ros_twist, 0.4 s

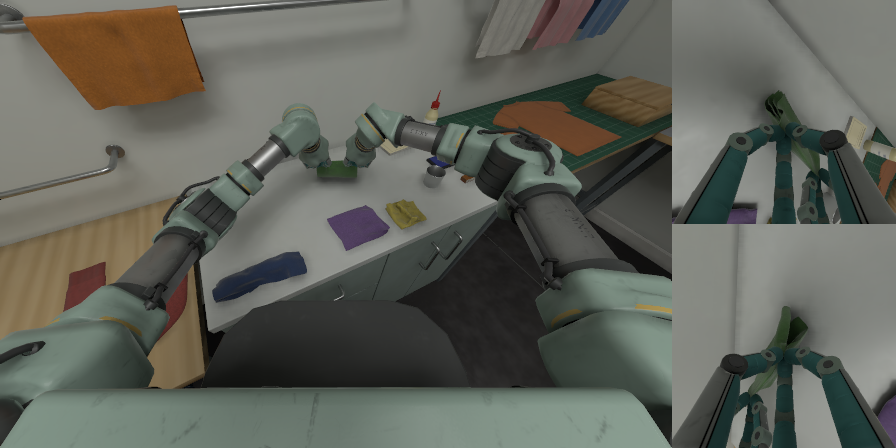R 722 -59 517, 56 13 -82, -82 -1 -57, 0, tips 0 -10 146, 6 5 146, -4 4 147. L 720 50 516, 56 -12 -82, 83 2 56, 0, tips 0 11 147, 5 -4 146, -5 -3 147. Base. Head 0 52. Camera 103 0 973, 62 0 -79, 0 -100 0

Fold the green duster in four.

right_twist: {linear: {x: -0.001, y: 0.003, z: 0.001}, angular: {x: 0.00, y: 0.00, z: 0.00}}
right_gripper: {position: 0.011}
right_thumb: {thumb_x: 0.000, thumb_y: 0.000, thumb_z: 0.000}
right_index: {index_x: 0.000, index_y: 0.000, index_z: 0.000}
right_middle: {middle_x: 0.000, middle_y: 0.000, middle_z: 0.000}
left_twist: {linear: {x: -0.001, y: 0.001, z: 0.000}, angular: {x: 0.00, y: 0.00, z: 0.00}}
left_gripper: {position: 0.011}
left_thumb: {thumb_x: 0.000, thumb_y: 0.000, thumb_z: 0.000}
left_index: {index_x: 0.000, index_y: 0.000, index_z: 0.000}
left_middle: {middle_x: 0.000, middle_y: 0.000, middle_z: 0.000}
cmd_vel: {linear: {x: 0.000, y: 0.000}, angular: {z: 0.000}}
head: {pan: 0.00, tilt: 0.00}
